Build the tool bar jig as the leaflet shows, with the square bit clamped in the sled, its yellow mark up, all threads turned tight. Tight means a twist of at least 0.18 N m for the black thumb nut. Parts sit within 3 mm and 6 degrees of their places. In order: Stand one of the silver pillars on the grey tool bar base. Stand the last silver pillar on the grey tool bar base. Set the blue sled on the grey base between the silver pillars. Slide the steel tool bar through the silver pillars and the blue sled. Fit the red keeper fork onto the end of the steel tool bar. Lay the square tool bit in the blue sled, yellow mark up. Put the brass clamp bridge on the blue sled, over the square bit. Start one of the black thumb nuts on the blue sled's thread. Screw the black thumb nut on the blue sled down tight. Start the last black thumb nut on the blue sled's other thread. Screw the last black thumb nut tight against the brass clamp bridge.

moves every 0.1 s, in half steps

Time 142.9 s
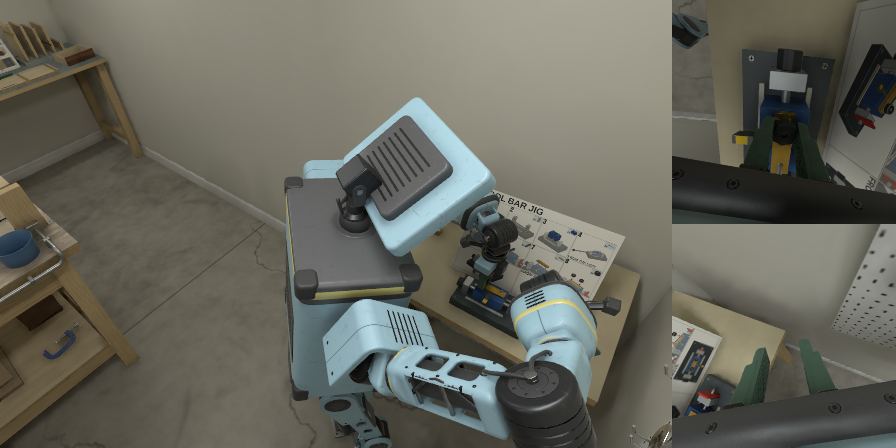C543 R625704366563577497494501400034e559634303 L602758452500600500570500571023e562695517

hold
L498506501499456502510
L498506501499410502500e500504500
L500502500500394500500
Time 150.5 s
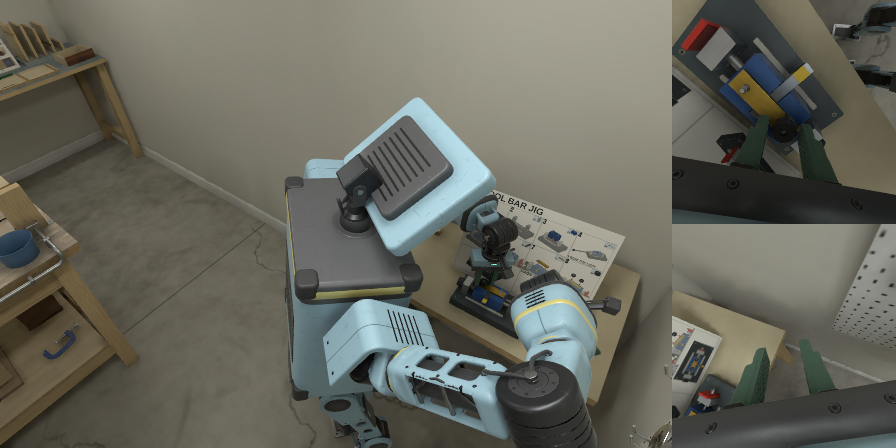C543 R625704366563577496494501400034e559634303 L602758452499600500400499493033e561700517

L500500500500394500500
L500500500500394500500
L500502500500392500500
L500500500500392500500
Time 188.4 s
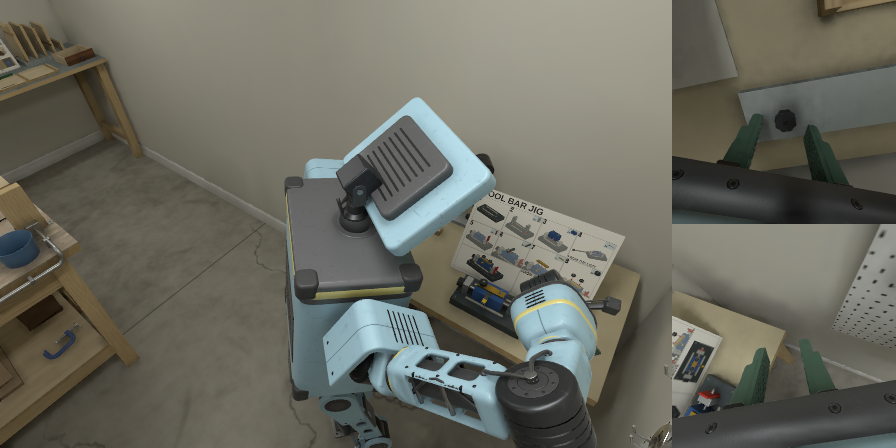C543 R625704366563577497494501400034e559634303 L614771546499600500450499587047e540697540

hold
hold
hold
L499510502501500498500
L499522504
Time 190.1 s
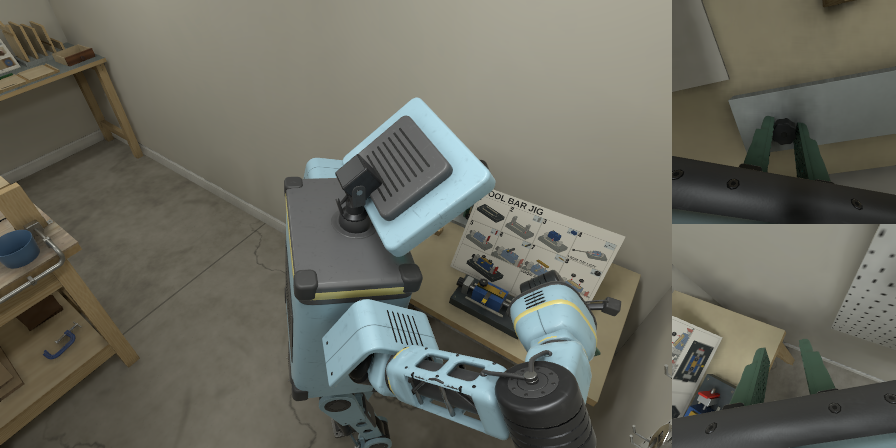C543 R624704366563577497494501400034e559634303 L613777547500600500451500587023e540700539

hold
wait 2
L500494500
L498476501500498500500
L493448502500494500500
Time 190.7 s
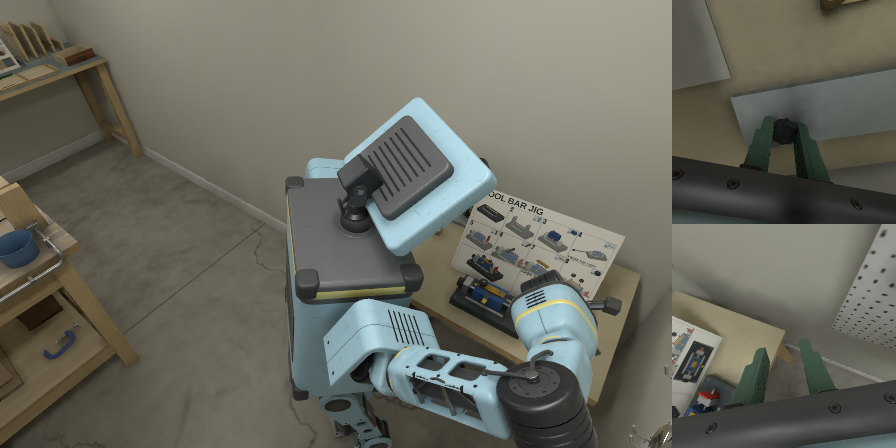C543 R625704366563577496494501400034e559634303 L613774547500600500450500586023e539699540

L483428501500488500500
L468414503500482500500
L460406503500478500500
L455402497499476502500
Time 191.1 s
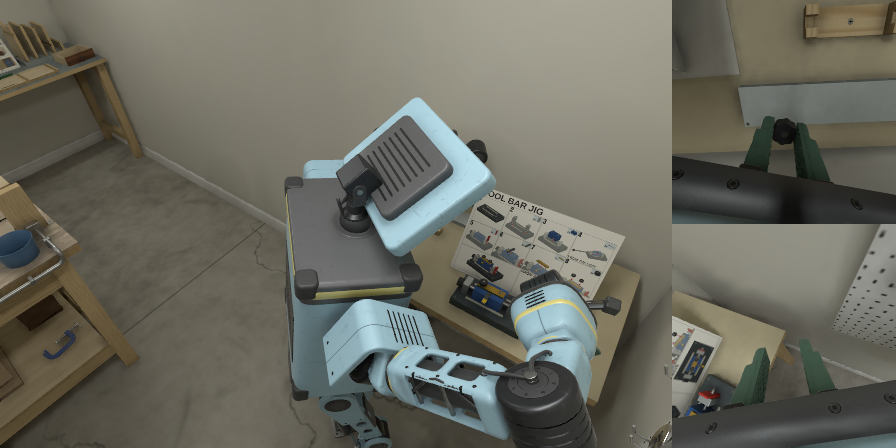C543 R625704366563577497494501400034e559634303 L606754547501600501438500578023e531691547

L453402490499476502500
L453402482499474502500
L455404474499472502500
L458406465500472500500
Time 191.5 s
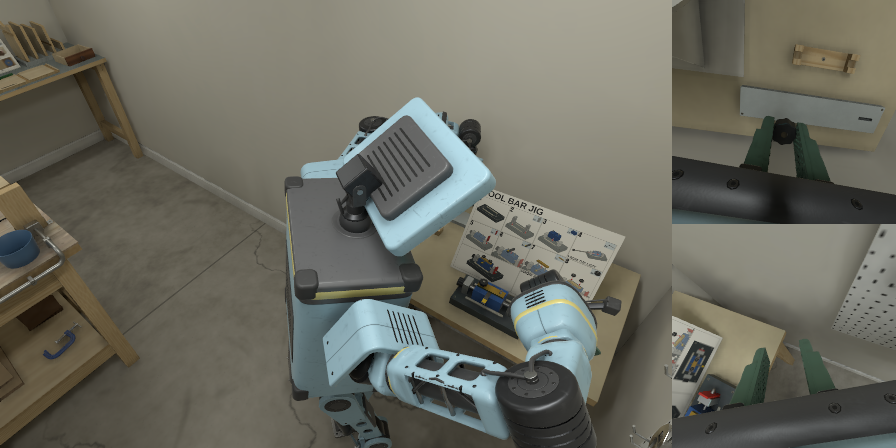C543 R625704366563577497494501400034e559634303 L596732542501600501423500564023e521684552

L461410455500470500500
L467416442499470502500e491470502
L473424430498470501500e503470497
L483434416498468501500e517474492
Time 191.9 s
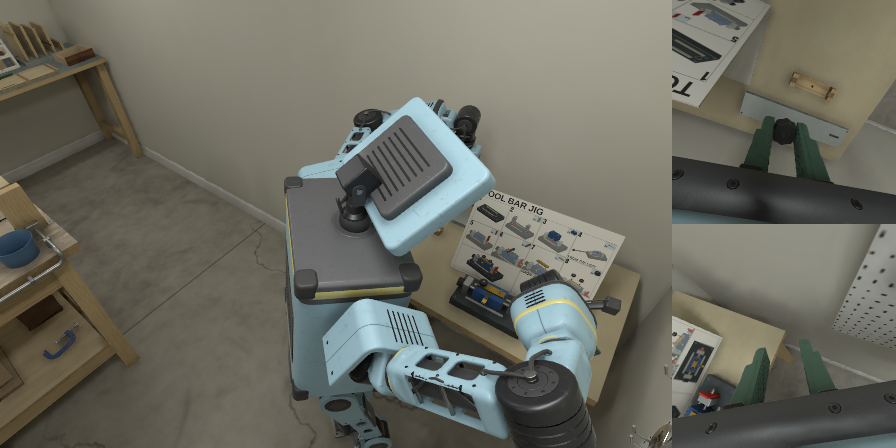C543 R625704366563577496494501400034e559634303 L589714529501600500411501545023e518678553

L490446407499468502500
L500460400500470500500
L507472396500470500500
L514492394498468499500
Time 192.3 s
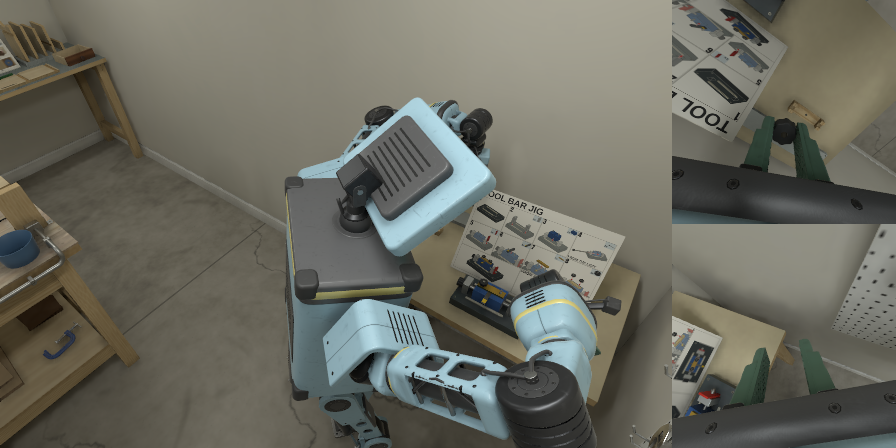C543 R625704366563577496494501400034e559634303 L590706506500600501403500523023e527674548

L521506394498468499500
L524518397498468499500e565488456
L528526398500470500500e564490452
L529534402498470499500e565500448
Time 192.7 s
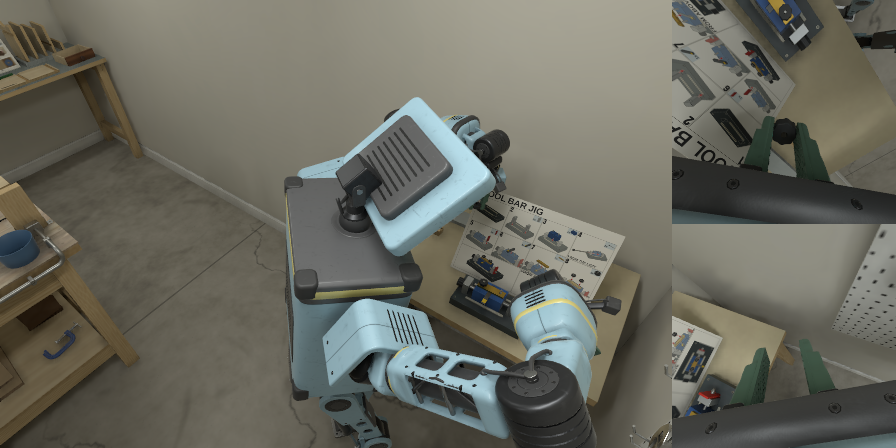C543 R625704366563577496494501400034e559634303 L596711483500600501400500499023e542671539

L532546405498470499500e563510448
L534552412500472500500
L533556416501472498500
L534564420499474498500
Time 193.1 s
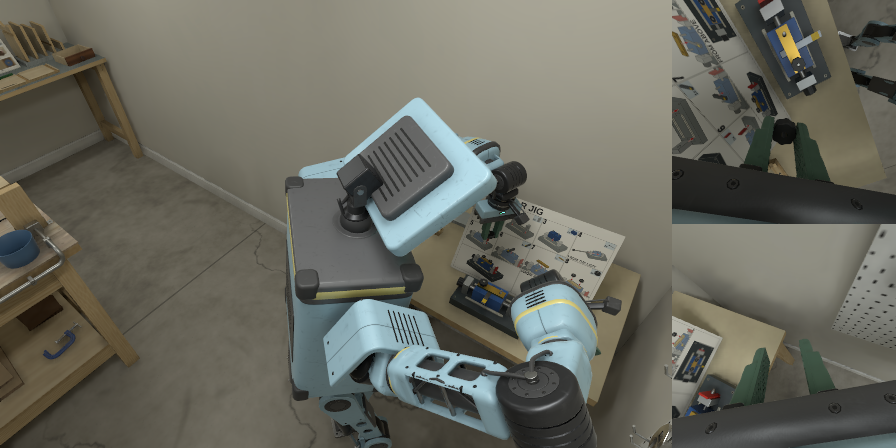C543 R625704366563577496494501400034e559634303 L603723464500600501403500477023e556674526

L533570422498476499500
L533576428498476499500
L531580436499478498500
L528580448501482498500
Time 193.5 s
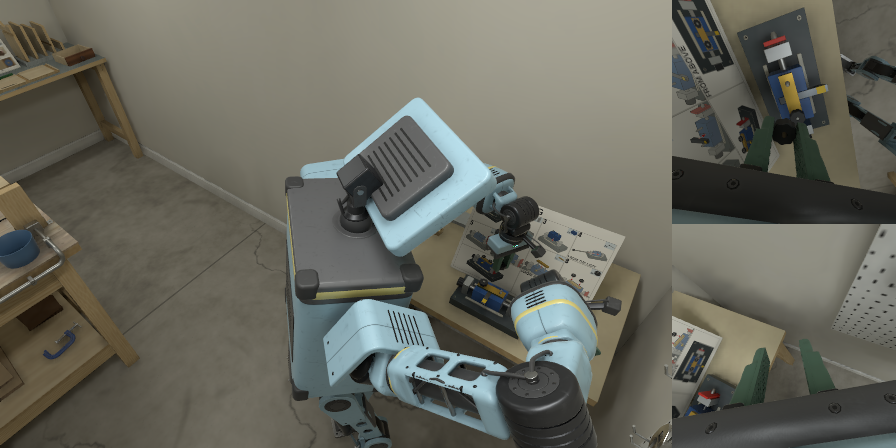C543 R625704366563577496494501400034e559634303 L610740448500600500408500461023e565682513

L523578457500486500500
L514562473498492499500
L508544488
L503526497
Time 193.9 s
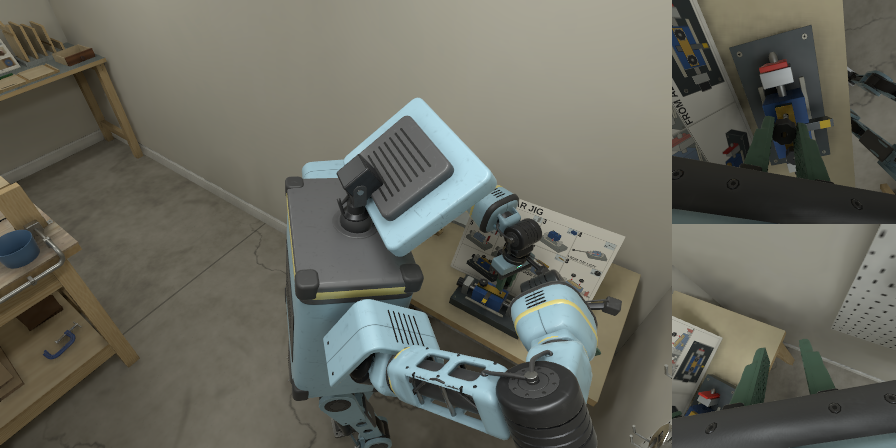C543 R625704366563577496494501400034e559634303 L613752443500600500410500456023e568690506

L501516498500494500500
L500506500500460500500
L500502500500424500500e500496500
L500500500500408500500
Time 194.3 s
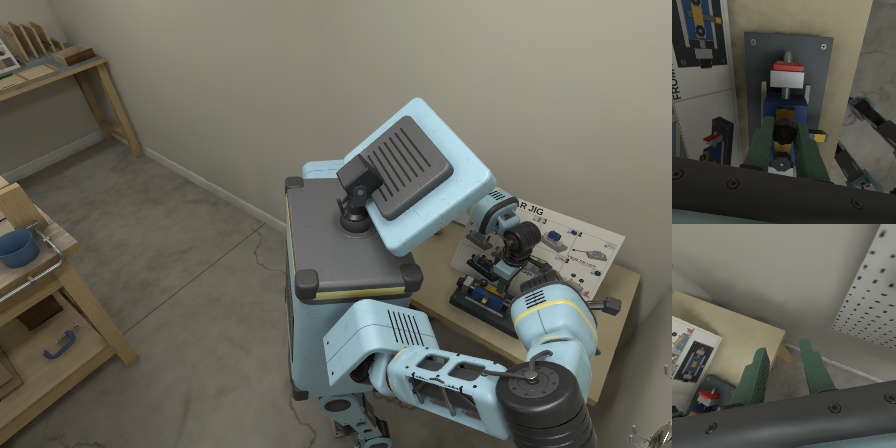C543 R625704366563577497494501400034e559634303 L613754443500600500434500425023e568690505

L500500500500404500500
L500500500500404500500
L502500501500404500500
L500500500500404500500
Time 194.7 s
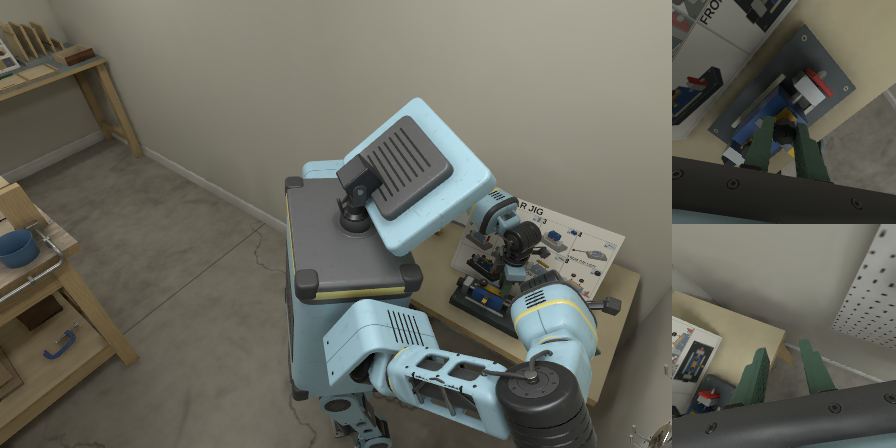C543 R625704366563577496494501400034e559634303 L613754443500600500501500400023e568691505

L500500500500404500500
L500500500501404498500
L500500500500404500500
L500500500500404500500
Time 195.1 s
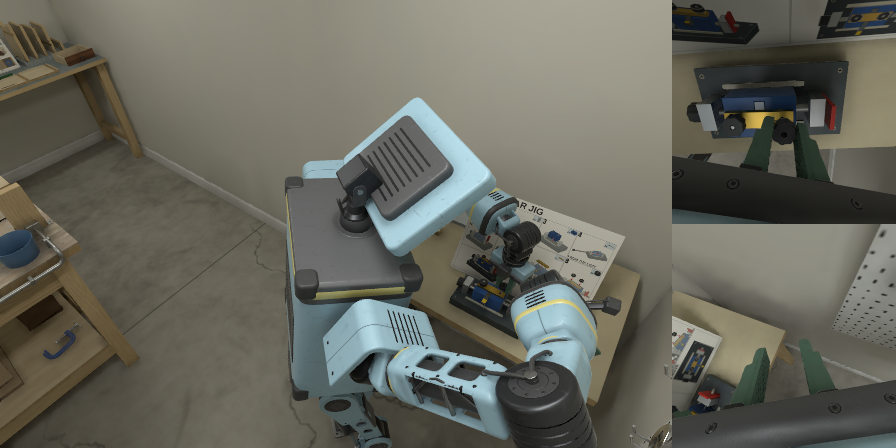C543 R625704366563577496494501400034e559634303 L613754443500600500568500426023e568692505

L500500500500410500500
L500500500500436500500
L500500500500466500500
L500500500500486500500
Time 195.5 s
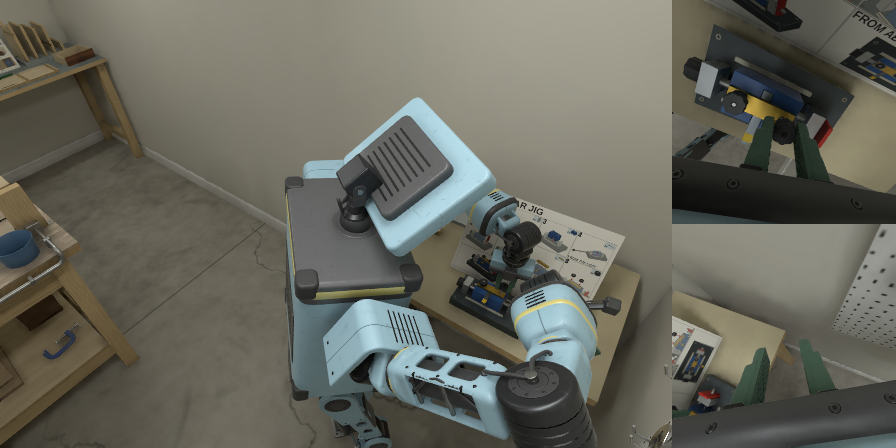C543 R625704366563577496494501400034e559634303 L613754443500600500591500460023e568693505

hold
hold
L498500499
hold
L498502499
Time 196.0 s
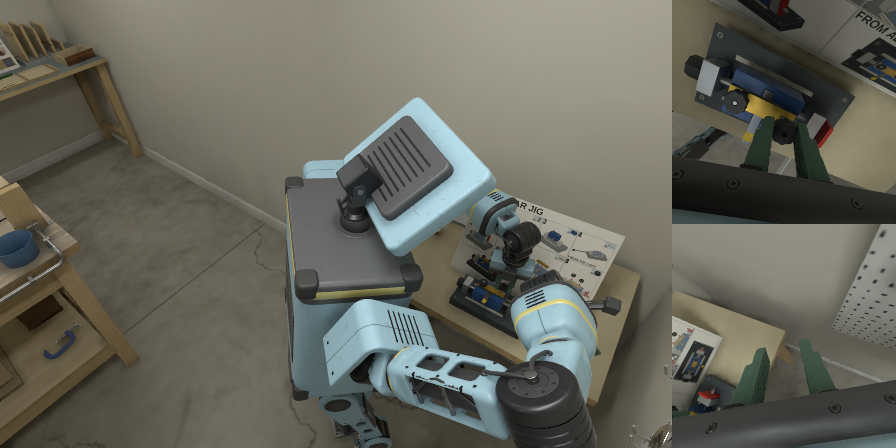C543 R625704366563577496494501400034e559634303 L613754443500600500592500460023e568693505

L496504499
L498506499e499496502
L500506500
L500506500
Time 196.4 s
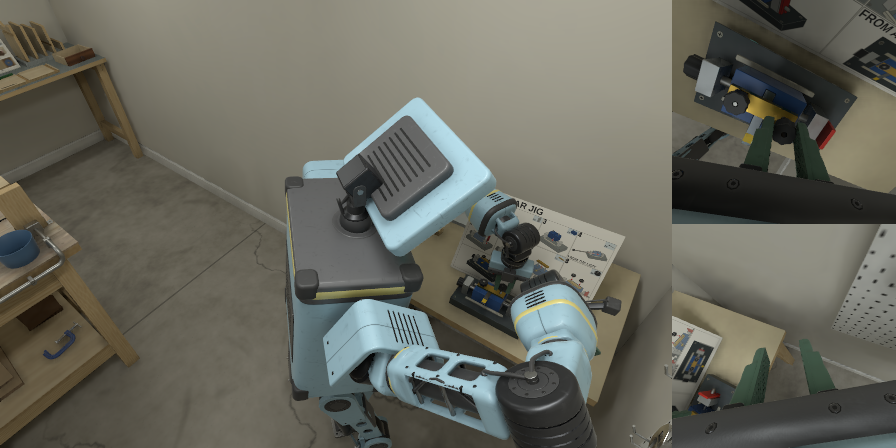C543 R625704366563577496494501400034e559634303 L613755443500600500592500460023e568693505

L500508500
L500508500
L500506500
hold
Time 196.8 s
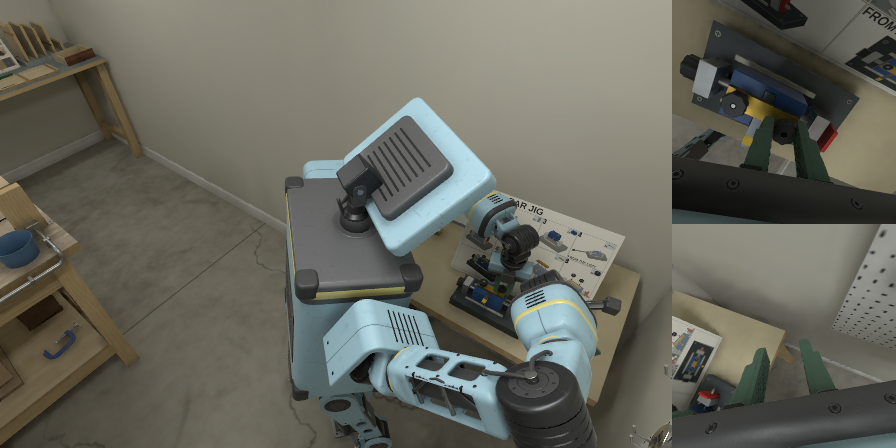C543 R625704366563577496494501400034e559634303 L613756443500600500592500460023e568694505

hold
hold
L500504500
L500508500
L500510500
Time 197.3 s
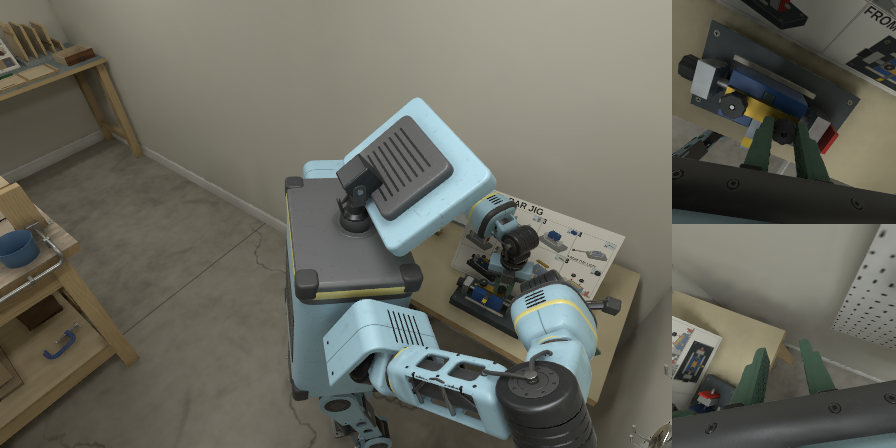C543 R625704366563577497494501400034e559634303 L613757443500600500592500460023e568694505

L500510500498508501500
L500506500500544500500
L498504501500582500500
L498504501500598500500
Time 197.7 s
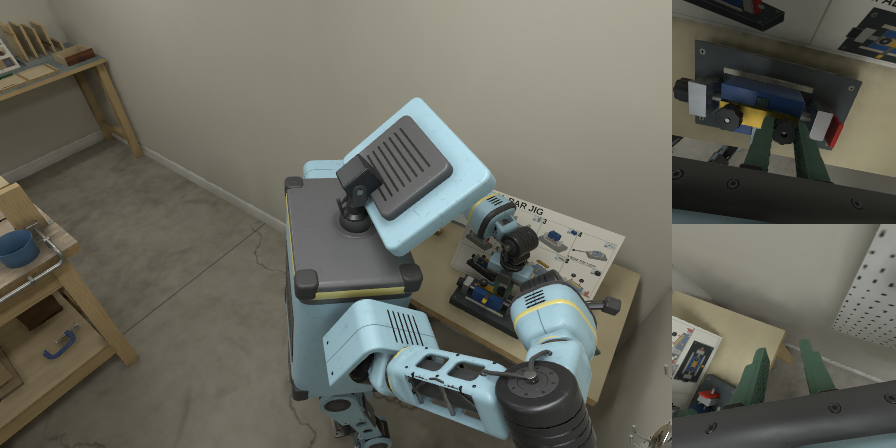C543 R625704366563577497494501400034e559634303 L613758443500600500574500433023e568695505

L499504502500602500500
L499504502500604500500
L499504502500604500500
L499504502500604500500
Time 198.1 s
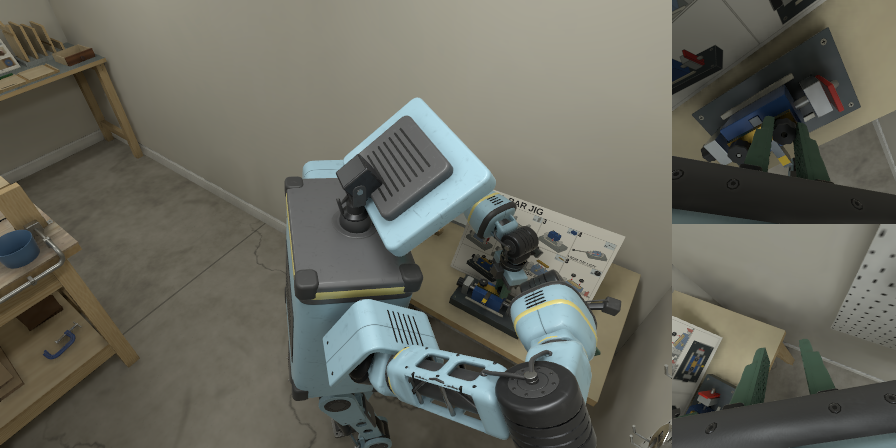C543 R625704366563577496494501400034e559634303 L613758443500600500506500400023e568694505

L500504500500604500500
L500504500500604500500
L500504500500604500500
L500504500500604500500
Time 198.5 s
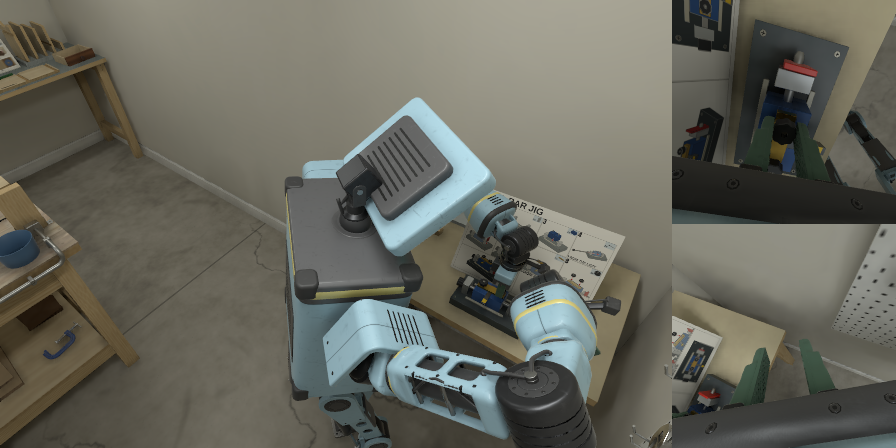C543 R625704366563577496494501400034e559634303 L613758443500600500434500425023e568693505

L500504500500604500500
L500504500500604500500
L500504500500604500500
L500504500500602500500e500492500
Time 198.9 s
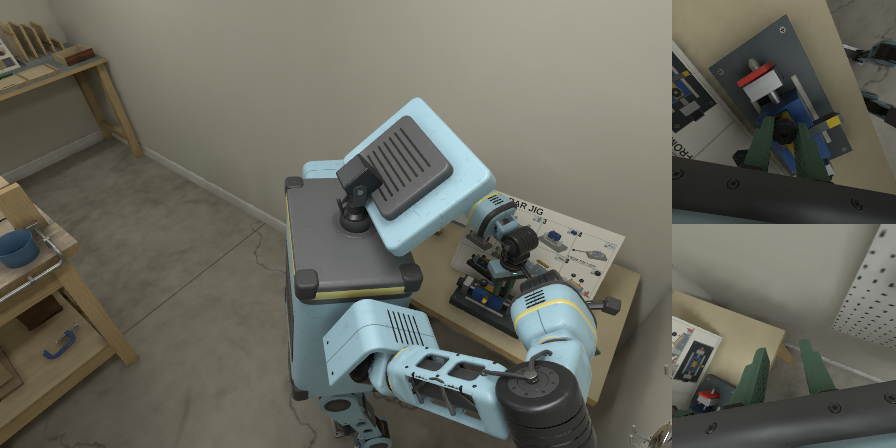C543 R625704366563577496494501400034e559634303 L613758443500600500400500493023e568692505

L500504500500602500500
L498504499500604500500
L498504499500604500500
L498504499500604500500
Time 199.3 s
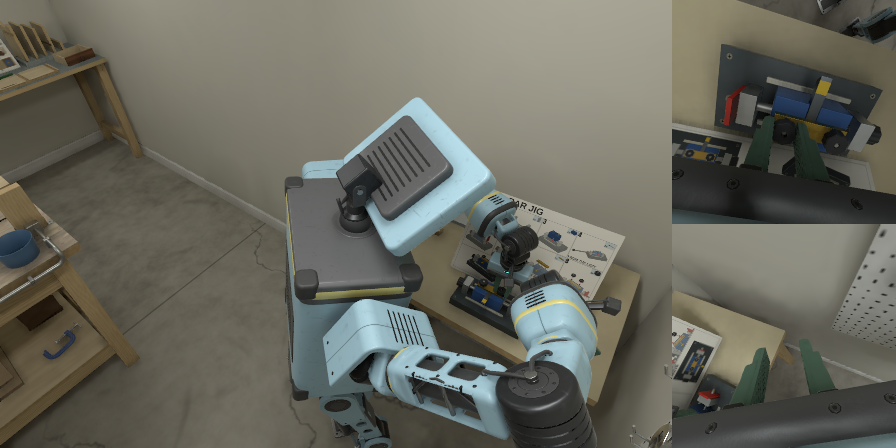C543 R625704366563577496494501400034e559634303 L613758443500600500424500565023e568691505

L498504499500604500500
L498504499500604500500
L498504499500604500500
L498504499500604500500
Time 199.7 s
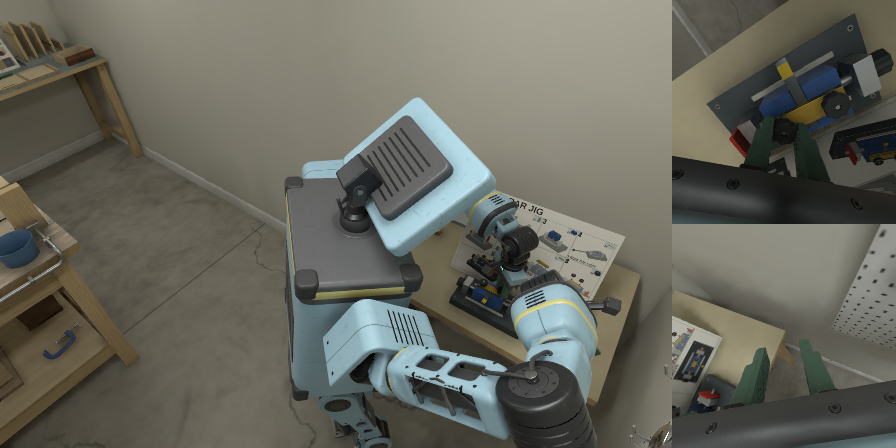C543 R625704366563577496494501400034e559634303 L613758443500600500492500600023e568691505

L498504499500604500500
L498504499500604500500
L498504499500596500500
L498504499500560500500
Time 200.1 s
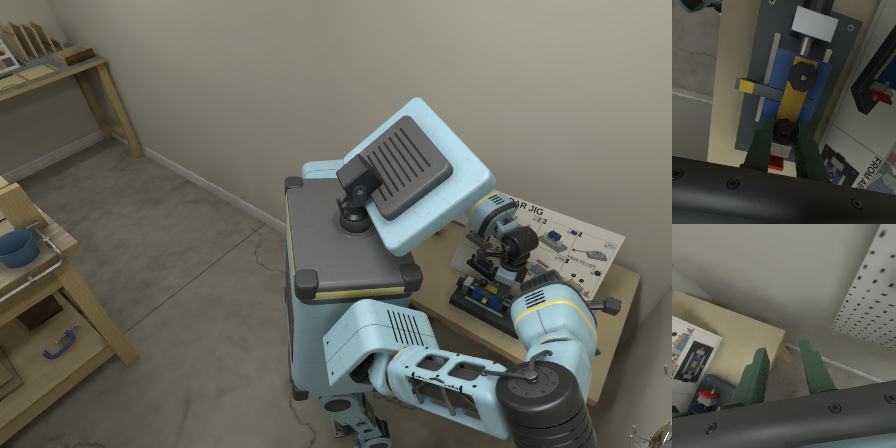C543 R625704366563577496494501400034e559634303 L613758443500600500563500578023e568690505

L498504501500522500500
hold
hold
L498504501500454500510
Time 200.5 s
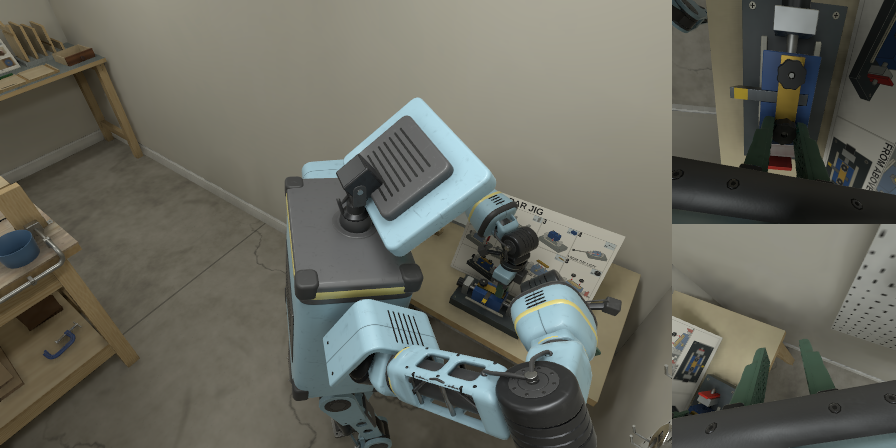C543 R625704366563577497494501400034e559634303 L613758443500600500570500571023e568690505

L498504501499410502500
L498502499499394502500e501498498
L500498500500392500500
L500498500501394498500
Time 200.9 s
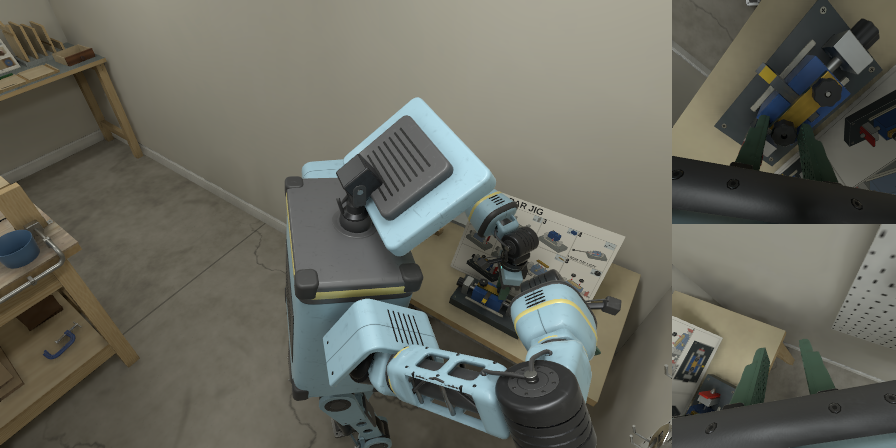C543 R625704366563577497494501400034e559634303 L613758443500600500503500600033e568690504

L500502500500394500500
L500500500500392500500
L500498500500392500500
L500498500500392500500
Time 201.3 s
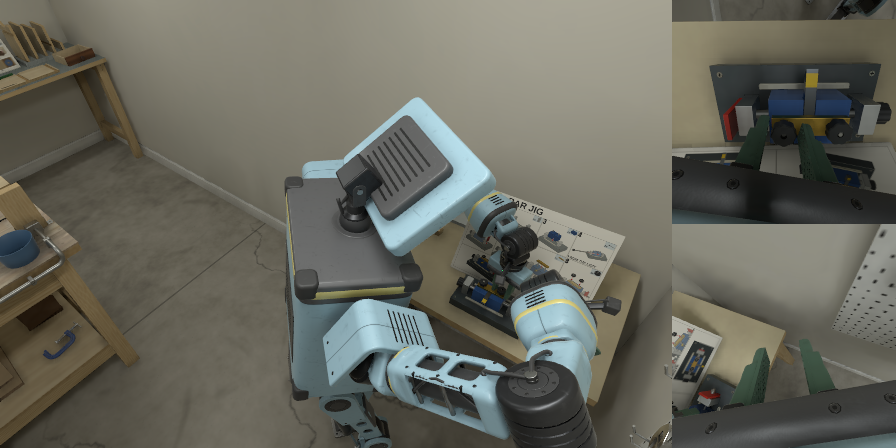C543 R625704366563577496494501400034e559634303 L613758443500600500429500571033e568691505

L500500500500392500500
L500500500500394500500e500498500
L500500500500394500500
L500498500500394500500
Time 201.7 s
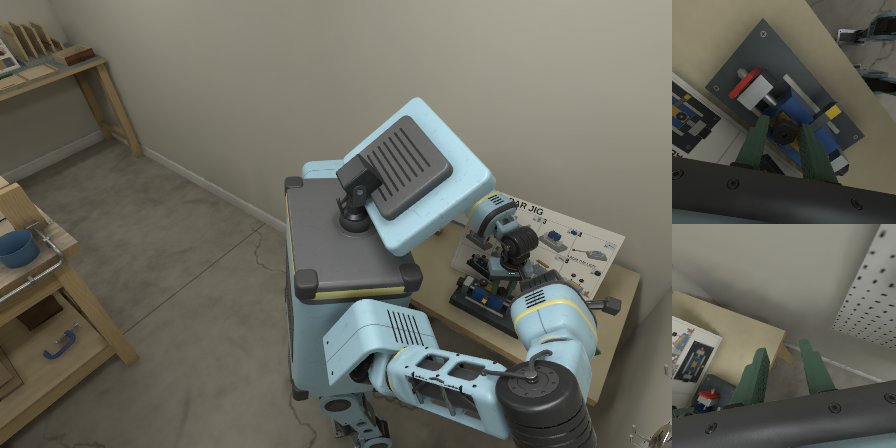C543 R625704366563577497494501400034e559634303 L613758443500600500400500497033e568691505

L500500500500392500500
L500500500500392500500
L500500500500394500500
L500498500500394500500
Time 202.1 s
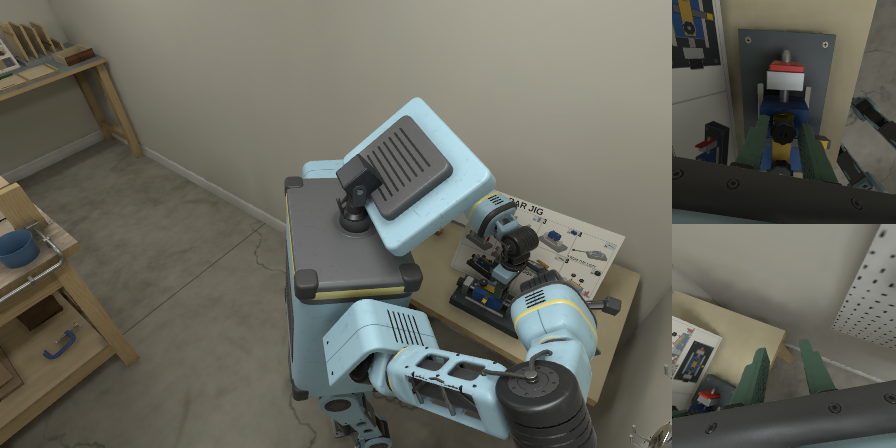C543 R625704366563577496494501400034e559634303 L613758443500600500434500425033e568692505

L500498500500392500500
L500500500500392500500e500498500
L500500500500394500500
L500498500500394500500
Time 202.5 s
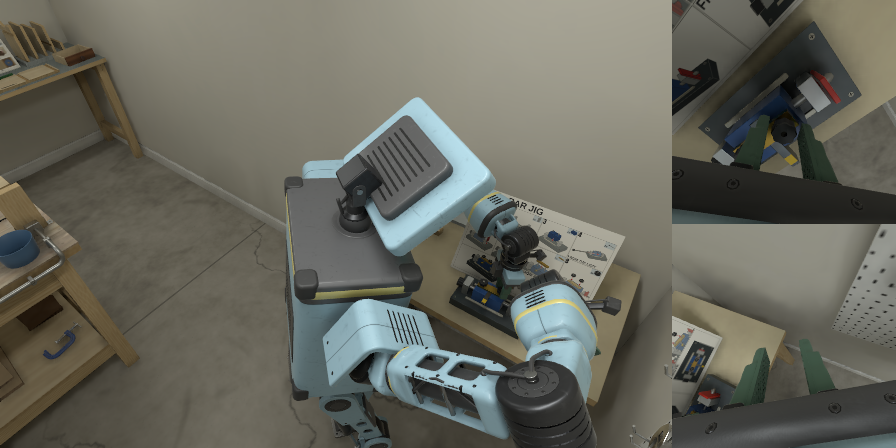C543 R625704366563577497494501400034e559634303 L613758443500600500510500400033e568693505

L500500500500392500500
L500498500500392500500
L500498500500394500500
L500500500500394500500
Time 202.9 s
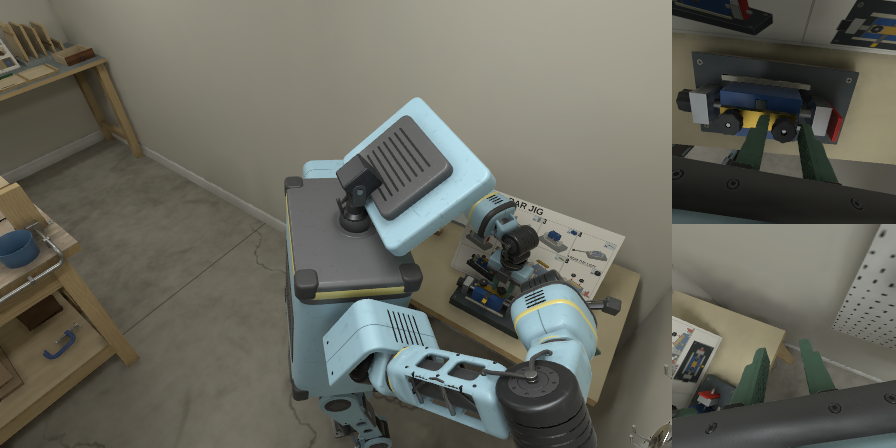C543 R625704366563577496494501400034e559634303 L613757443500600500579500439033e568694505

L500500500500392500500
L500500500500392500500e500500500
L500500500500400500480
L500498500500436500500
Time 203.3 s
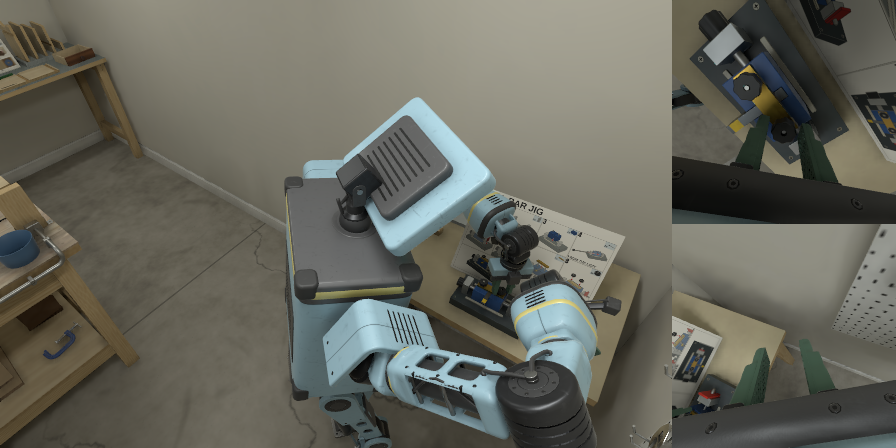C543 R625704366563577496494501400034e559634303 L613757443500600500599500514028e568695505

L498500499499480502500
L500500500499538502500
L500500500500586500500
L498500499500604500500
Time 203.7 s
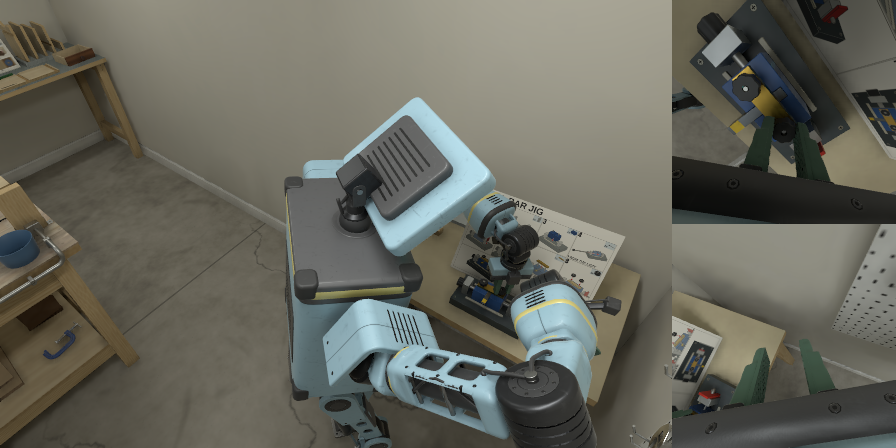C543 R625704366563577496494501400034e559634303 L613757443500600500600500492023e568695505

L500500500500608500500
L500500500500608500500
L500500500500608500500
L500500500500608500500
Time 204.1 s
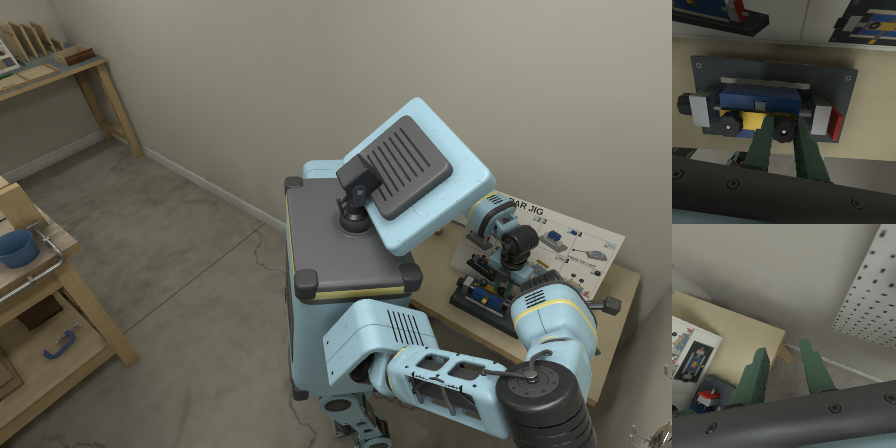C543 R625704366563577496494501400034e559634303 L613757443500600500562500422023e568694505

L498500499500608500500
L498500499500608500500
L498500499500608500500
L500500500500608500500
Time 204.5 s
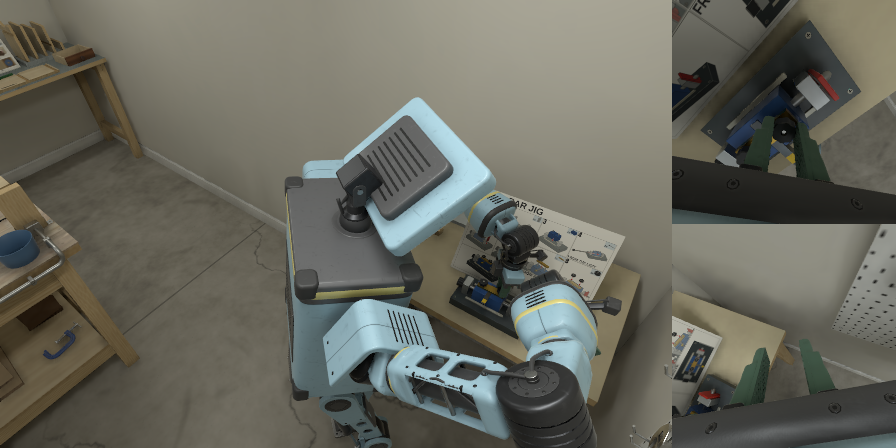C543 R625704366563577496494501400034e559634303 L613757443500600499485499401023e568693505

L500500500500608500500
L500500500500608500500e502488501
L500500500500608500500
L500500500500608500500
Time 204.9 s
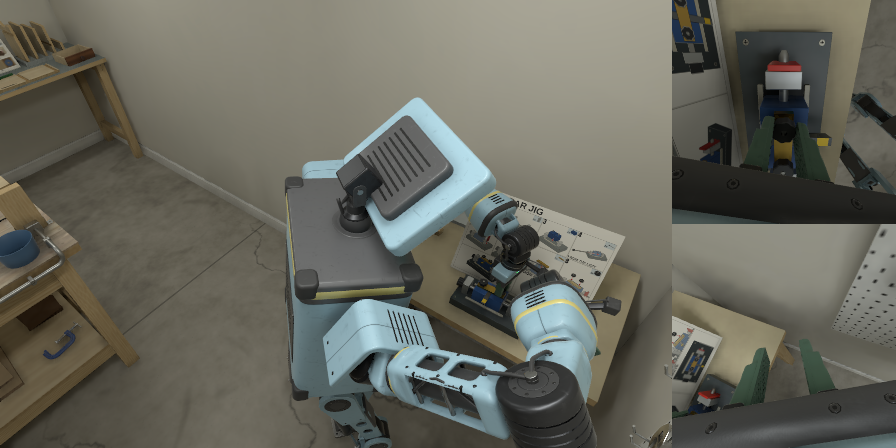C543 R625704366563577496494501400034e559634303 L613757443500600500417500444023e568691505

L500500500500606500500
L500500500500606500500
L500500500500608500500
L500500500498608499500
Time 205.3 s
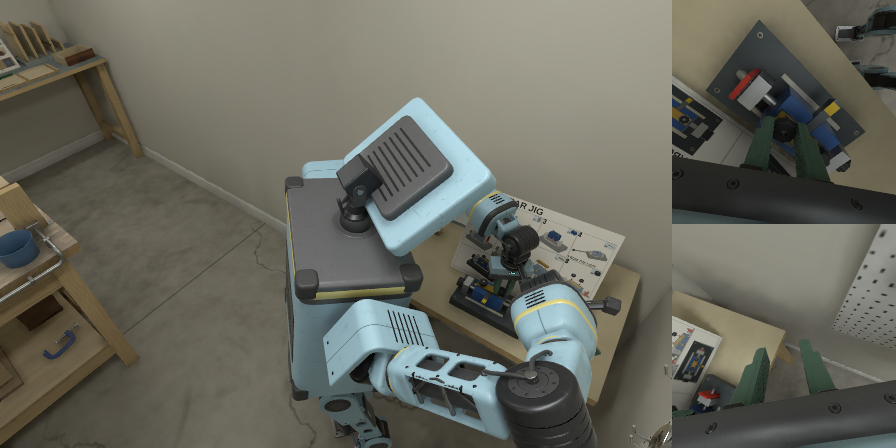C543 R625704366563577496494501400034e559634303 L613757443500600500402500522023e568691505

L500500500498608499500
L500500500500608500500
L500500500500608500500
L500500500500608500500
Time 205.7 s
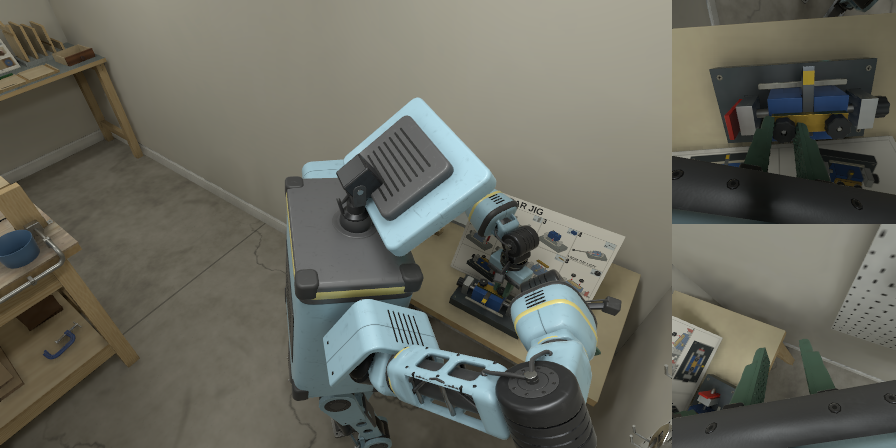C543 R625704366563577496494501400034e559634303 L613757443500600500449500586023e568691505

L500500500500608500500
L500500500498608499500
L500500500500608500500
L500500500500608500500
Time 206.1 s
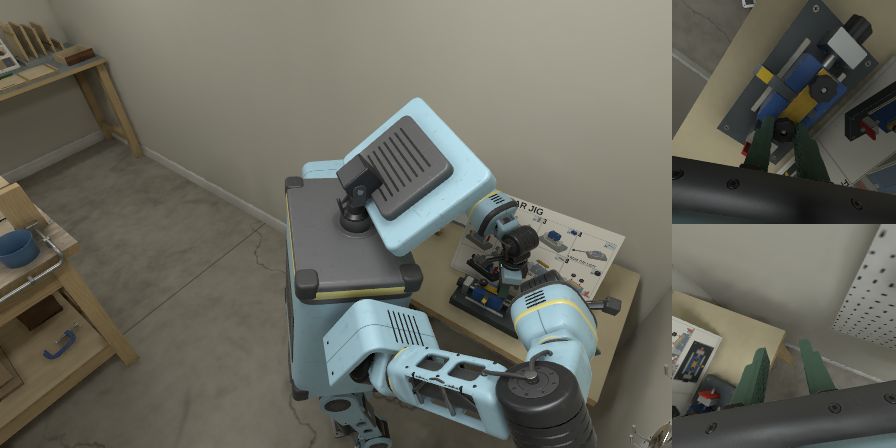C543 R625704366563577496494501400034e559634303 L613757443500600500529500596023e568690505

L500500500500600500500
L500500500500562500500
hold
hold
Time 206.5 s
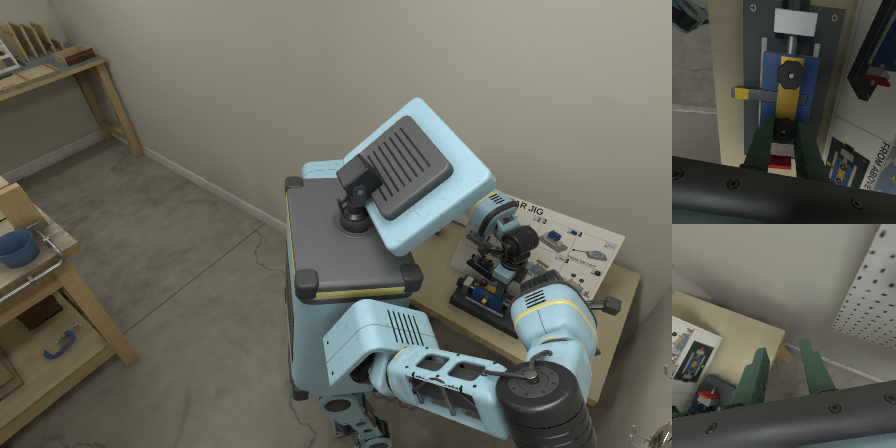C543 R625704366563577496494501400034e559634303 L613757443500600500570500572023e568690505

hold
L500500500500456500510e500494500
L500500500500410500500
L500500500500394500500
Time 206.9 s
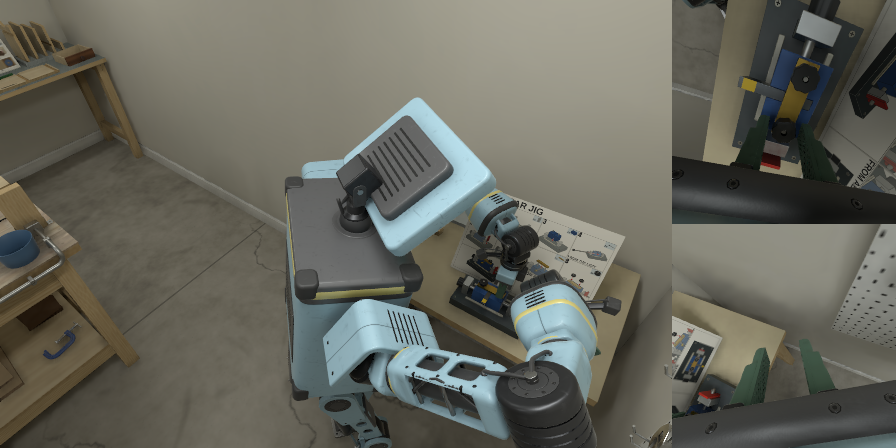C543 R625704366563577497494501400034e559634303 L613757443500600500543500591033e568689505

L500500500500392500500
L500500500500392500500
L500500500500394500500
L500500500500394500500
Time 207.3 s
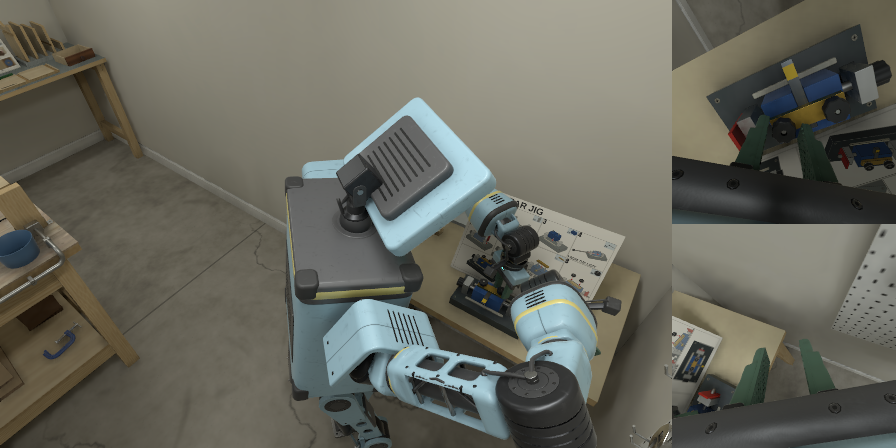C543 R625704366563577496494501400034e559634303 L613757443500600500463500593033e568690505

L500500500500392500500
L500500500500392500500e499498502
L500500500500392500500
L500500500500394500500
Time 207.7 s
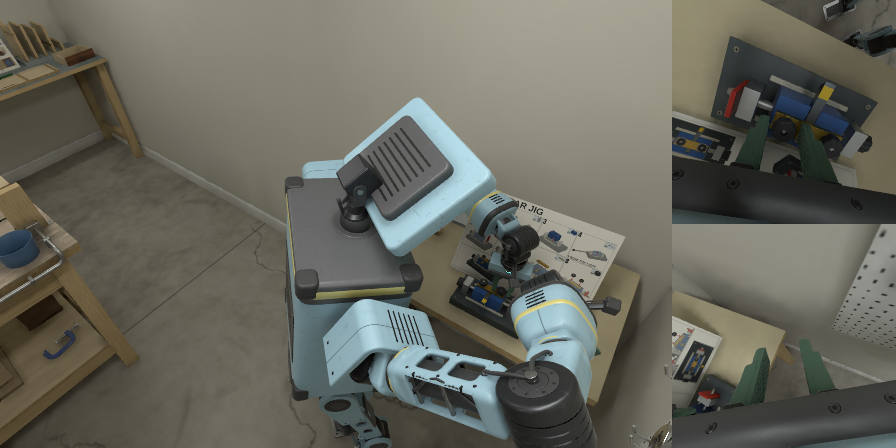C543 R625704366563577496494501400034e559634303 L613757443499600500407499536033e568691505

L500500500500394500500
L500500500501392498500
L500500500501392498500
L500500500500394500500
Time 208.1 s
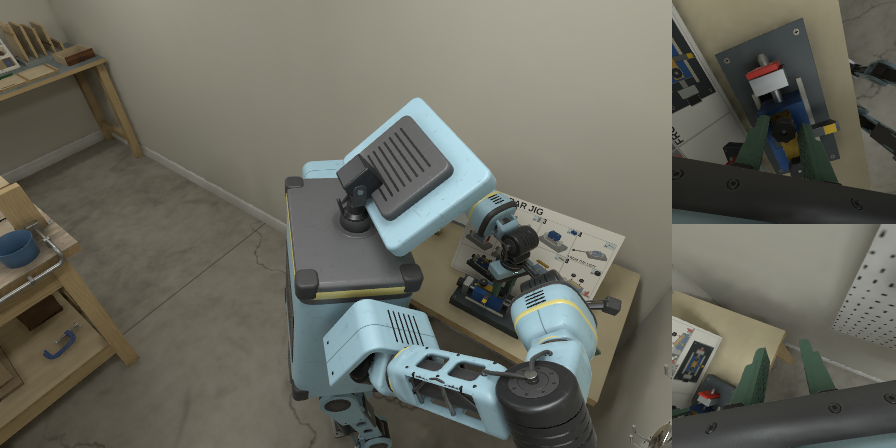C543 R625704366563577496494501400034e559634303 L613757443500600500410500457033e568692505

L500500500500394500500
L500500500500392500500e500498500
L500500500500392500500
L500500500500394500500
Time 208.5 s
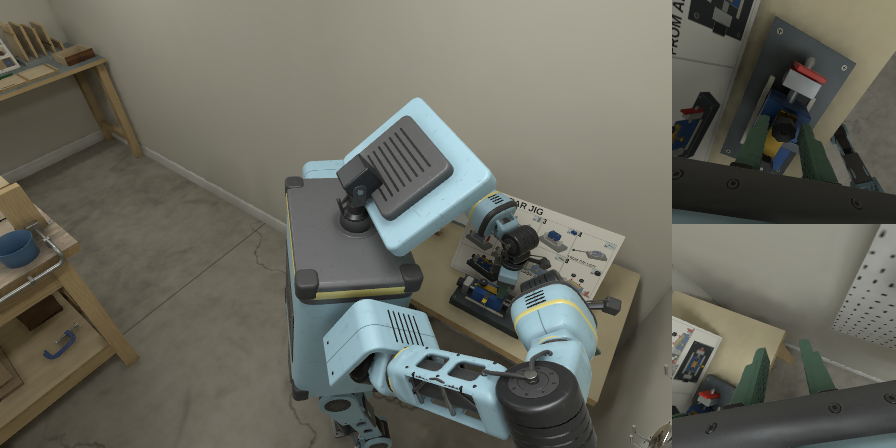C543 R625704366563577497494501400034e559634303 L613757443500600500470500405033e568692505

L498502499500394500500
L500500500500392500500
L500500500500392500500
L500500500500394500500
